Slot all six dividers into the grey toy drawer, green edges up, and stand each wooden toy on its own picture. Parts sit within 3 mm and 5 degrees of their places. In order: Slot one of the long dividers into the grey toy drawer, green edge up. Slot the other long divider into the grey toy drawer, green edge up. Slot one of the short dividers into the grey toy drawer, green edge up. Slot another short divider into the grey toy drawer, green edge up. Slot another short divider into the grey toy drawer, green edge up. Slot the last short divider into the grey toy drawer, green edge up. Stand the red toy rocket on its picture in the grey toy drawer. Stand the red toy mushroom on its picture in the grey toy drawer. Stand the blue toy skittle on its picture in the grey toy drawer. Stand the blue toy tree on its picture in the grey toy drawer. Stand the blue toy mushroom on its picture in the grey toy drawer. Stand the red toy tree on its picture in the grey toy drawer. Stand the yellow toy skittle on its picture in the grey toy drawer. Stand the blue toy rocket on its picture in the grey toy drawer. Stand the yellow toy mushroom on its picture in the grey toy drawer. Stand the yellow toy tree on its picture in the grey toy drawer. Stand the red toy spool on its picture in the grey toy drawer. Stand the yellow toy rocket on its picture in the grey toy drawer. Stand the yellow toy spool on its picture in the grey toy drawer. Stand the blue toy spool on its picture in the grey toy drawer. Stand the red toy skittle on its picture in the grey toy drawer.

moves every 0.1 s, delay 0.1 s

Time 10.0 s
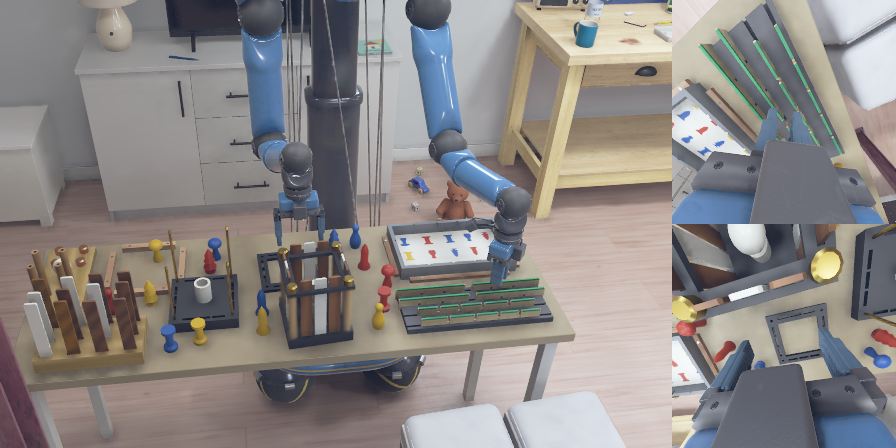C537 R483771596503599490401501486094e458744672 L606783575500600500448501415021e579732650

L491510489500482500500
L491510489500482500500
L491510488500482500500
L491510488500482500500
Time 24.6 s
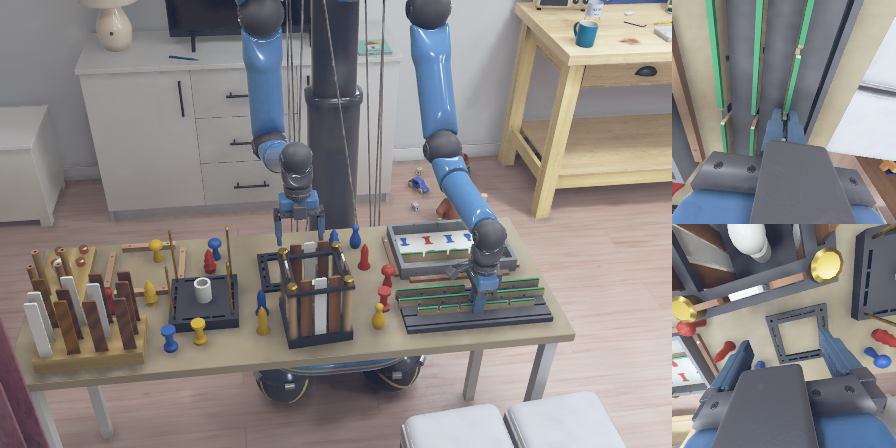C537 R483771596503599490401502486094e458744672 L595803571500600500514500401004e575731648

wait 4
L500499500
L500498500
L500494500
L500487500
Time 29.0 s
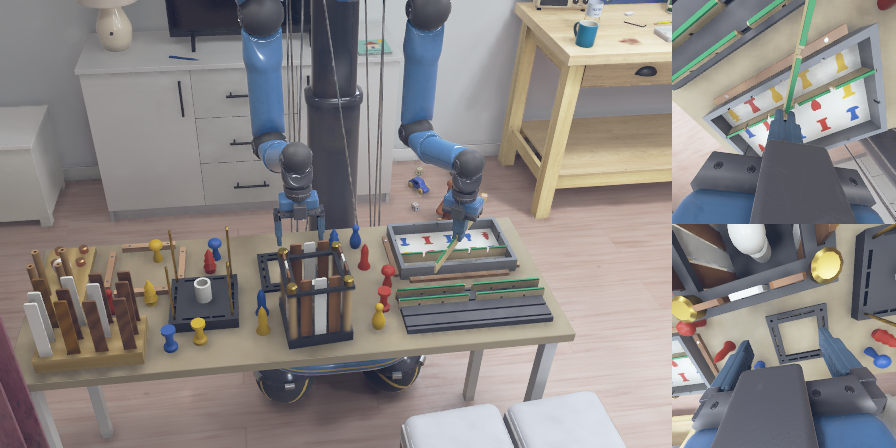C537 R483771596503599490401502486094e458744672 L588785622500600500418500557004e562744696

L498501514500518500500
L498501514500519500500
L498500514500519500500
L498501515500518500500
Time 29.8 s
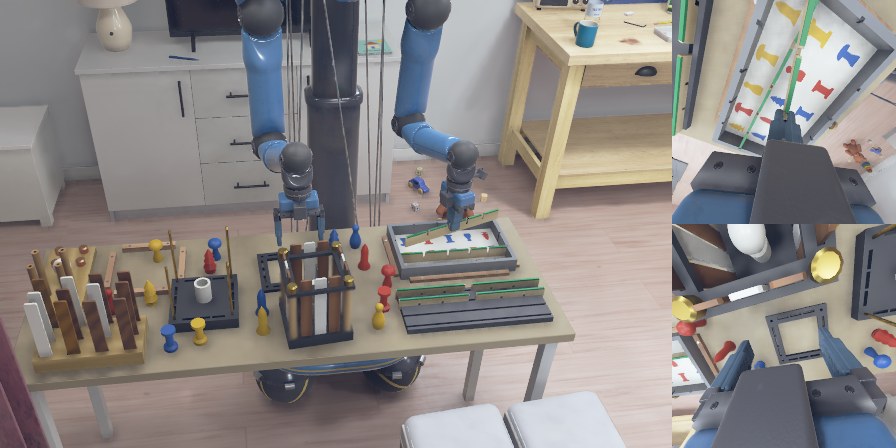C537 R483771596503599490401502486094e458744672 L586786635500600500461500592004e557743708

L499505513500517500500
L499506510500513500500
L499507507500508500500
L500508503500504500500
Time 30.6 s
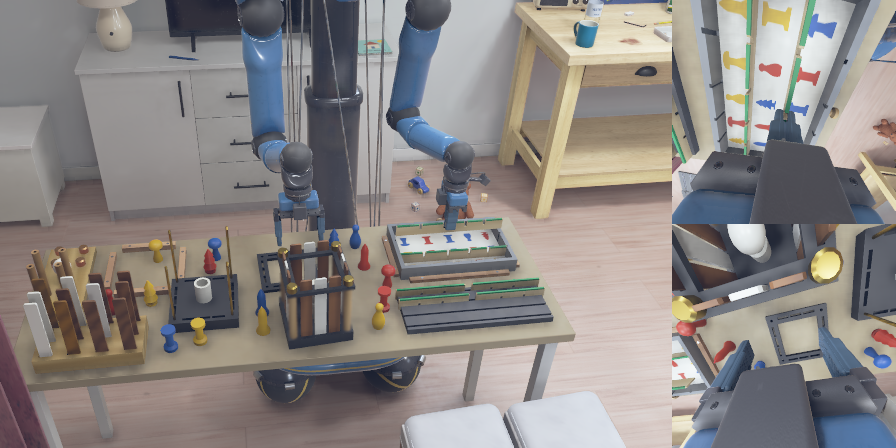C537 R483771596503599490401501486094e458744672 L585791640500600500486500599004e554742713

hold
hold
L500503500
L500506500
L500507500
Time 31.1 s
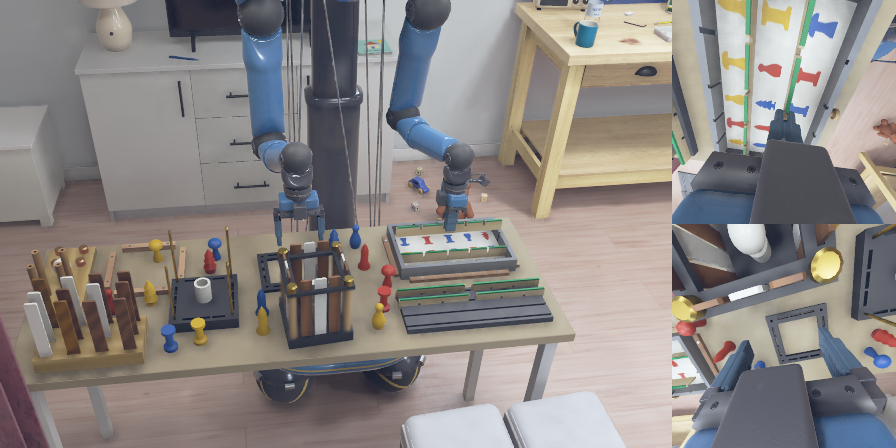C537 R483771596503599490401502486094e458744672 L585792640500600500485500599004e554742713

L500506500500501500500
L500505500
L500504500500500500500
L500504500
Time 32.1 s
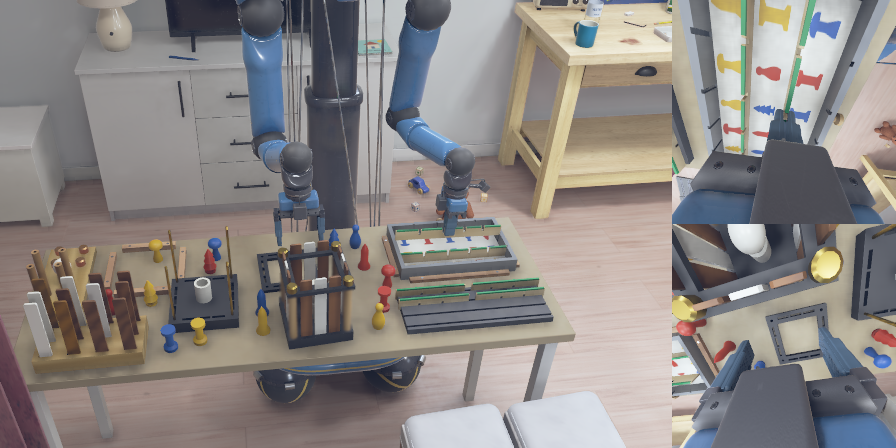C537 R483771596503599490401501486094e458744672 L585795640498600499486500599004e554742713

L502507500
L502507500
L501507500
L501508500
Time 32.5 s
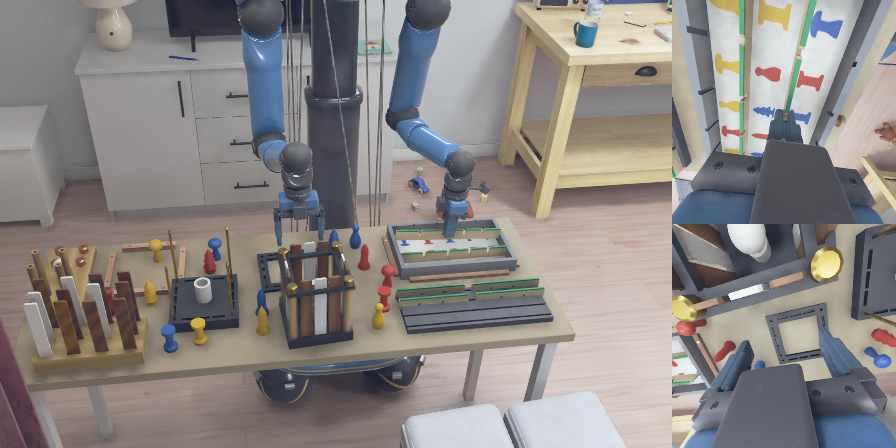C537 R483771596503599490401502486094e458744672 L585797640497600499486500599004e554742713

L501508501
L501507501
L500506500
L500505500
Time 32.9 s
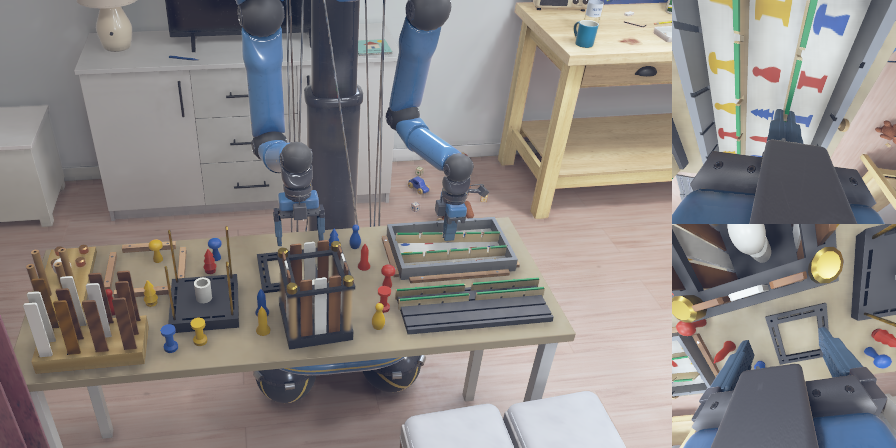C537 R483771596503599490401502486094e458744672 L585800640500600500486500599004e554742714

L500506500
L500507500
L499507500
L499505500
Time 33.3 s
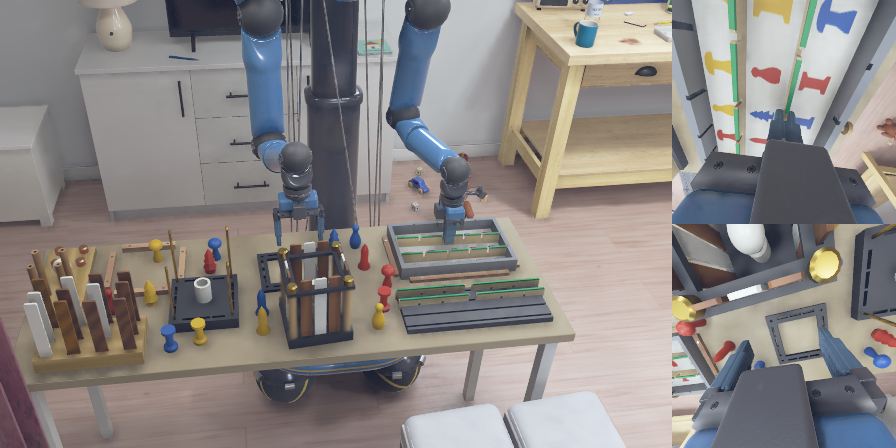C537 R482771596503599490401502486094e458744672 L585802640503600500486500599004e554741714

hold
hold
L499503500
L499504500
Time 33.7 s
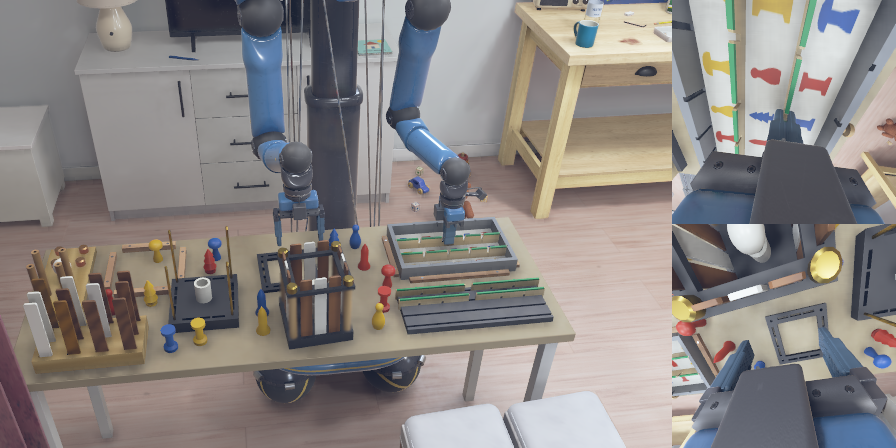C537 R483771596503599490401502486094e458744672 L585803640503600500486500599004e554741714

hold
hold
L501500500500500500500
hold
hold
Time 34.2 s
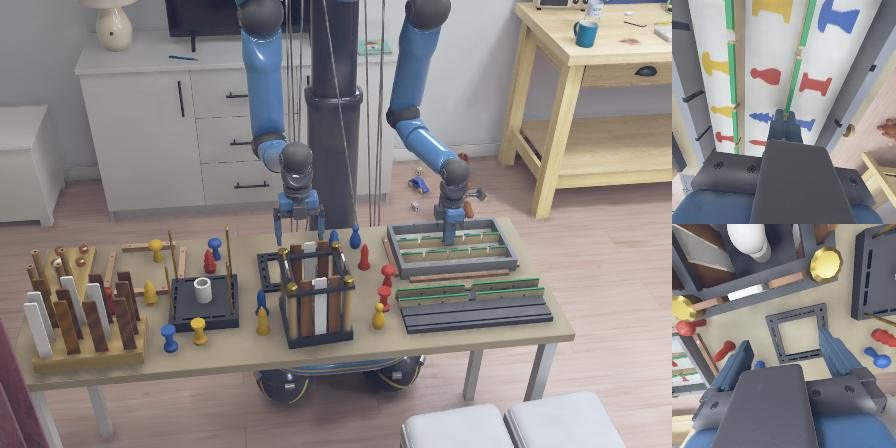C537 R483771596503599490401502486094e458744672 L585803640503600500486500599004e554742714

L500500500
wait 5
L500500500500500500517
hold
hold
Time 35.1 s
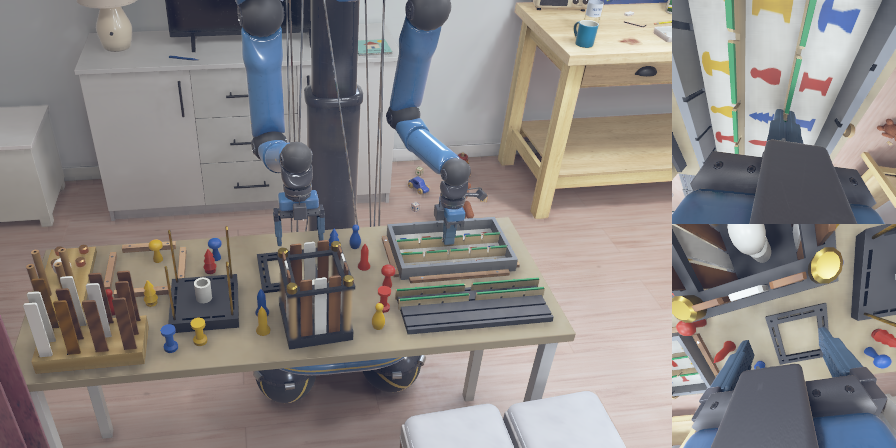C537 R483771596503599490401502486094e458744672 L586803640503600500486500599004e554742714

hold
hold
hold
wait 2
L500500500500500501500
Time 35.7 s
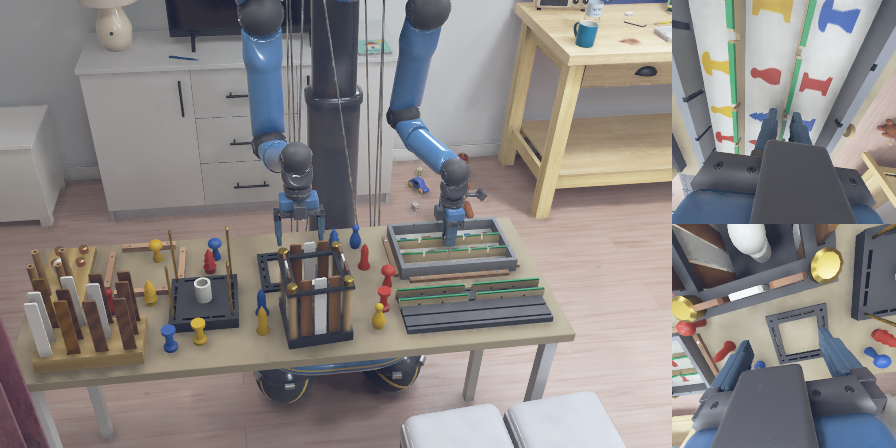C537 R483771596503599490401502486094e458744672 L586803640503600500486500599021e554742714

L499501500500500503500
L499497501
L500490501
L501480498
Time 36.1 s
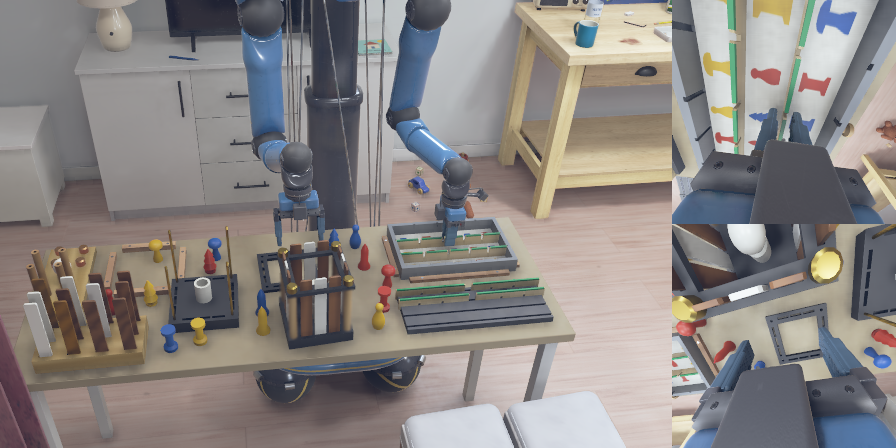C537 R483771596503599490401501486094e458744672 L585801640500600500486500599021e554742714

L504469493
L510468485
L518476473
L524486464
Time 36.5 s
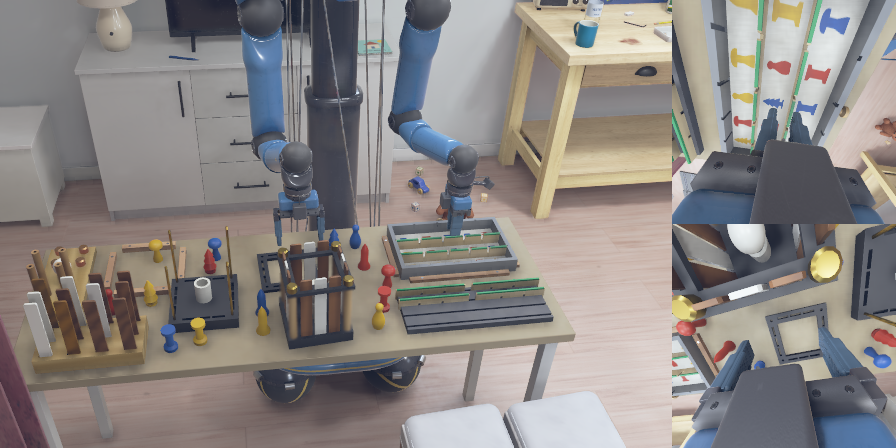C537 R483771596503599490401502486094e458744672 L590789633500600500486500599021e557743705

L528496460
L529503458
L528507458
L527509459
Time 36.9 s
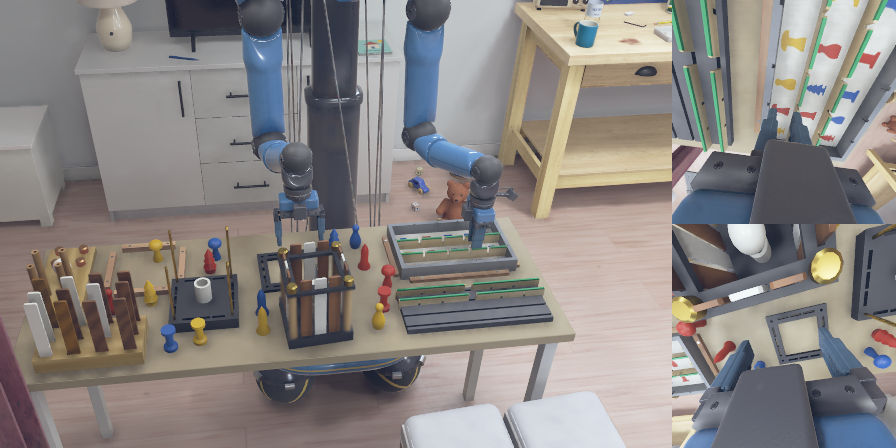C537 R483771596503599490401501486094e458744672 L601789618500600500486500599021e564744690

L528510459
L526509462
L522508467
L517506474
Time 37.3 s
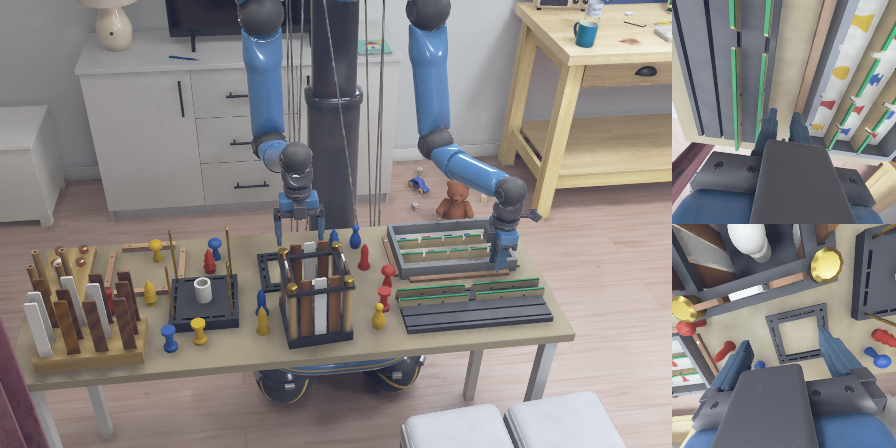C537 R483771596503599490401501486094e458744672 L614794599500600501486499599021e576740669

L512504483
L507502491
L503500496
L501500498
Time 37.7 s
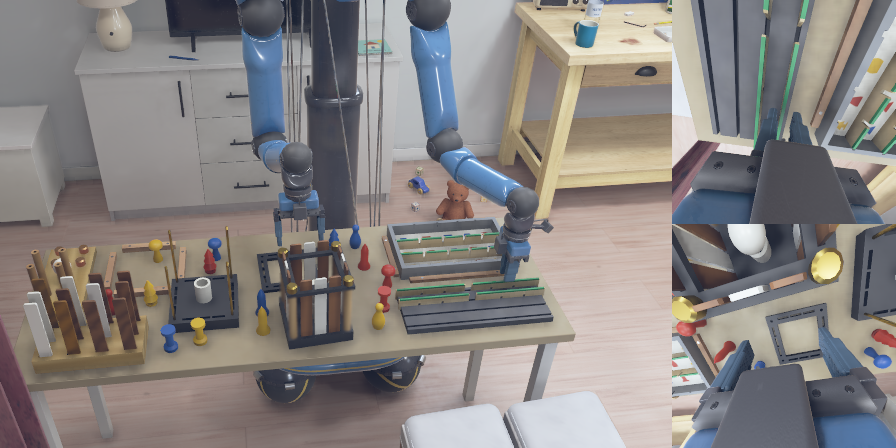C537 R483771596503599490401501486094e458744672 L618795594500600500486500599021e579738664

hold
hold
hold
L499505500
L499511500
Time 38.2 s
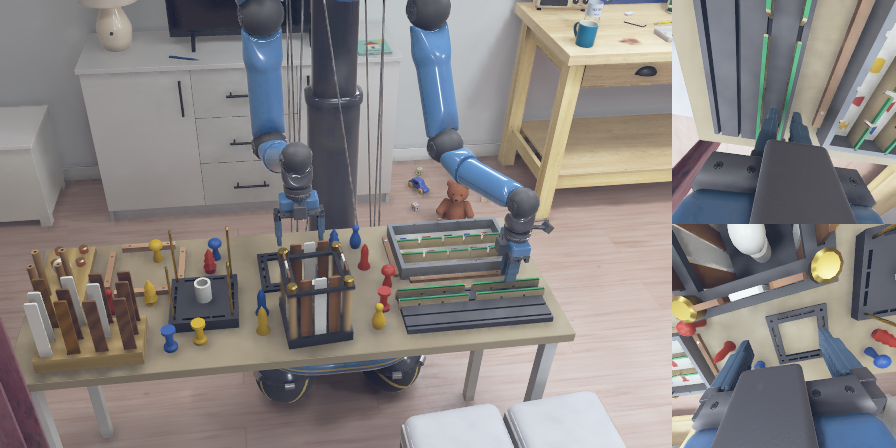C537 R483771596503599490401501486094e458744672 L618795593500600500486500599021e579738663

L500516500
L500518500
L500513501
L500506500
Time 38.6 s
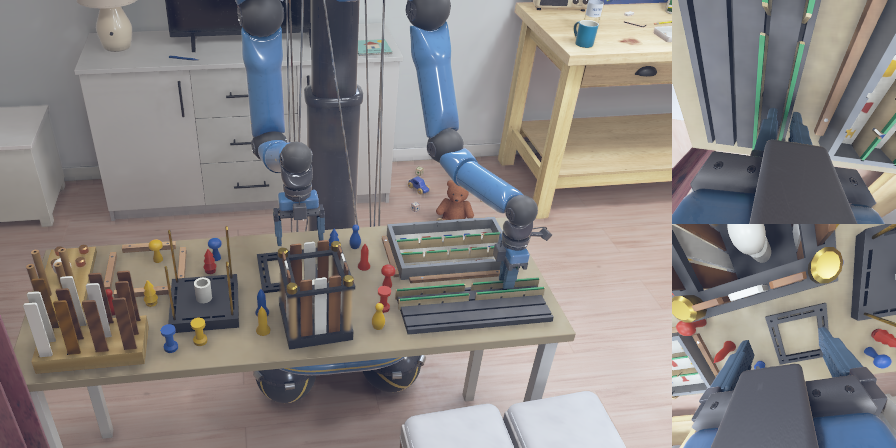C537 R483771596503599490401502486094e458744672 L618802593500600500486500599021e579738663

hold
hold
hold
L500500501500500500479
hold
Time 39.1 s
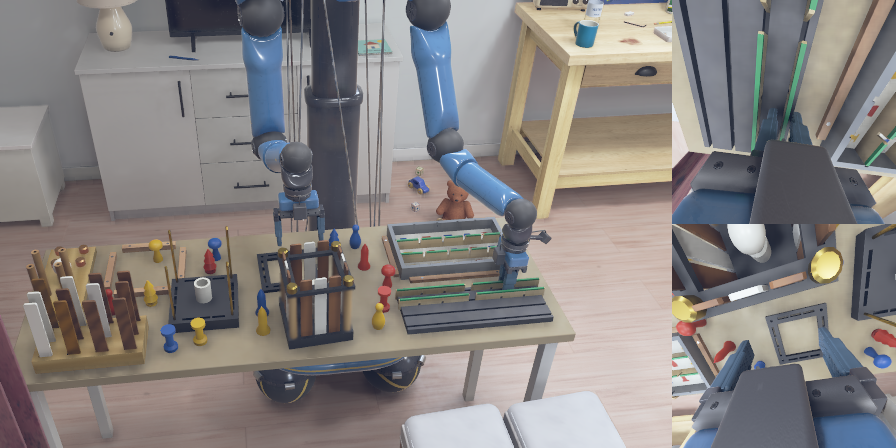C537 R483771596503599490401502486094e458744672 L618803593500600500486500599021e579738663

hold
hold
hold
hold
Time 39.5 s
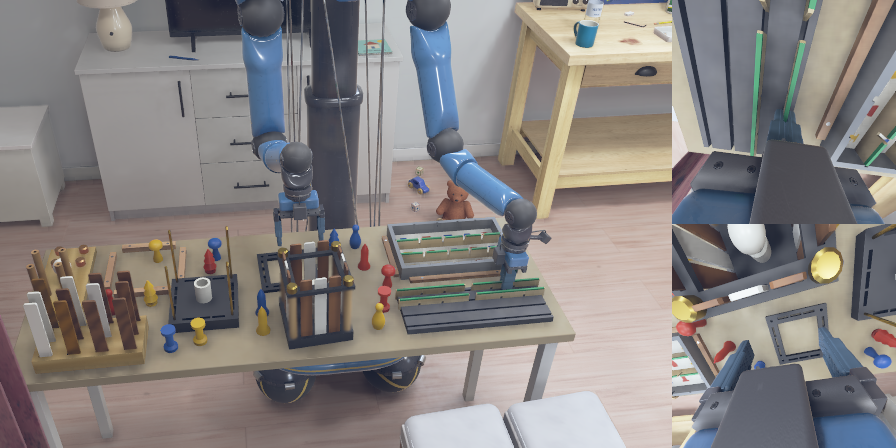C537 R483771596503599490401501486094e458744672 L618803593500600500486500599004e579738663

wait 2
L500499500
hold
L500494500
L500488500
L499477501500499500500
L499463502500497500500
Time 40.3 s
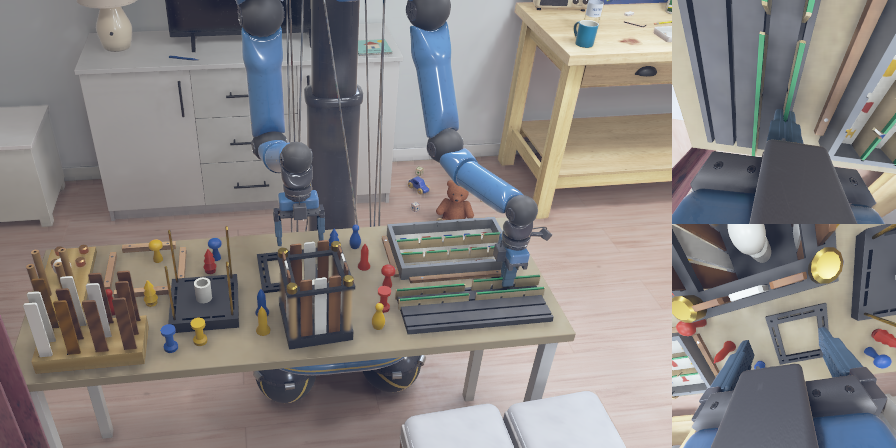C537 R483771596503599490401501486094e458744672 L618800594500600500486500599004e579738663

L499460506500494500500
L499470511500490500500
L498484515500486501500
L498495517501483501500
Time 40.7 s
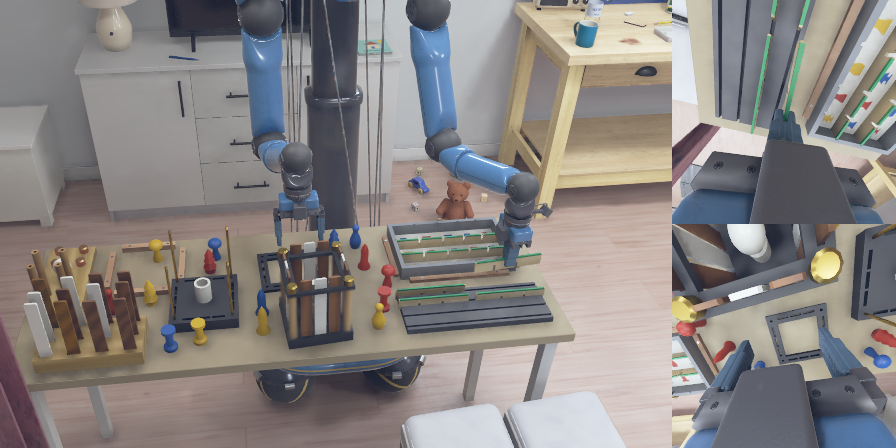C537 R483771596503599490401502486094e458744672 L617785597500600499474501597004e578739665

L498500518501482500500
L497501518500482500500
L497501518500482500500
L497500518500482500500
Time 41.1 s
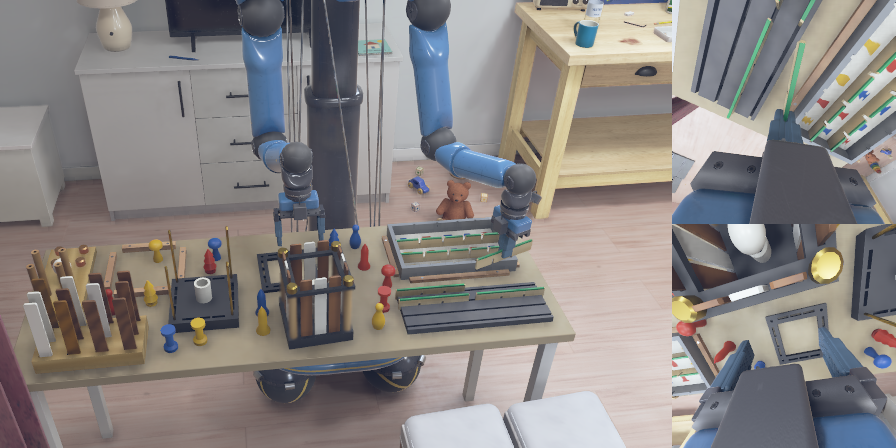C537 R483771596503599490401501486094e458744672 L616785606500600500446500584004e575741673

L498500517500483500500
L498501517500483500500
L497501518500482500500
L497500518500482500500
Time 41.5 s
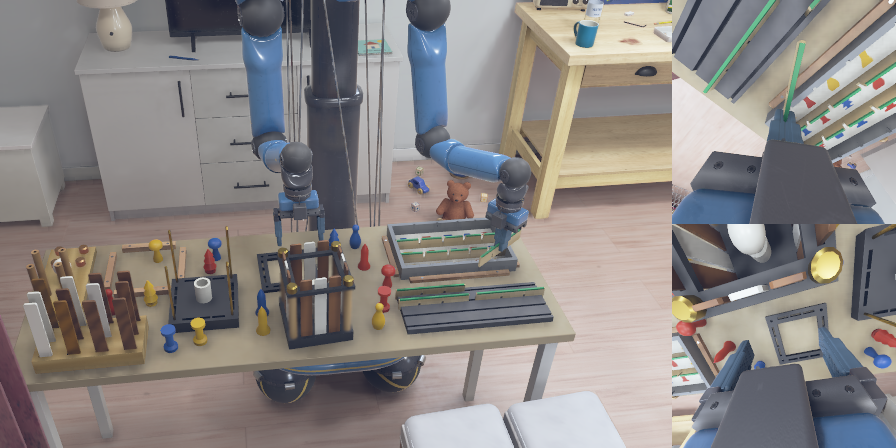C537 R483771596503599490401501486094e458744672 L614785613500600499425500566004e572743679

L498500518501483500500
L498500518501483500500
L497500517500482500500
L497501517500482500500
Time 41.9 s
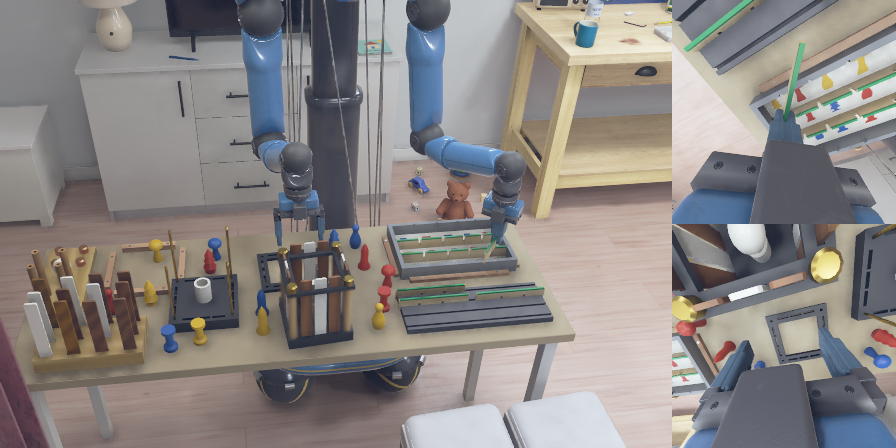C537 R483771596503599490401502486094e458744672 L613785620500600500412500547004e569744684

L498501518500482500500
L498500518500482500500
L497500518500483500500
L497500518500483500500
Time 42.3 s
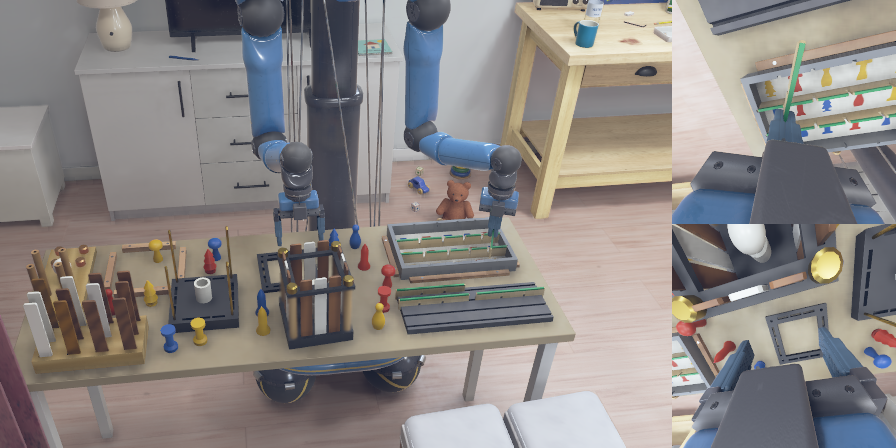C537 R483771596503599490401502486094e458744672 L612786628500600500402500521004e565744690

L497501517501483500500
L498502517501483500500
L498504515500485500500
L498506511500489500500
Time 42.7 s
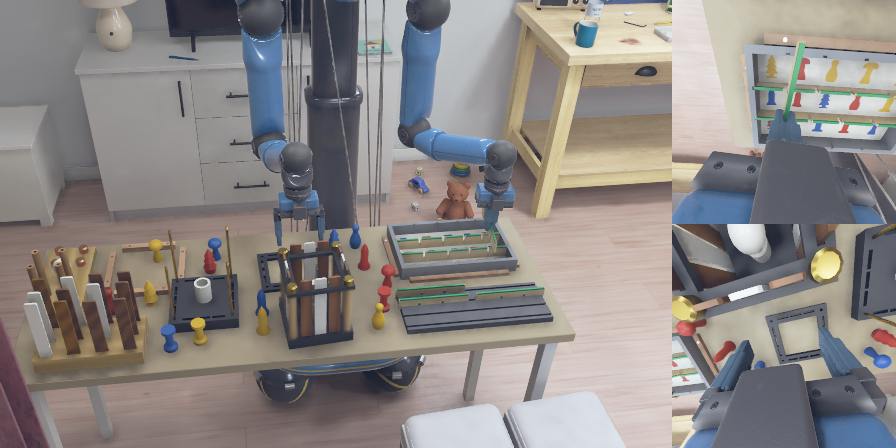C537 R483771596503599490401502486094e458744672 L611787636500600500400500493004e560744696

L499508507500493500500
L500509503500496500500
L500508501
L500505500
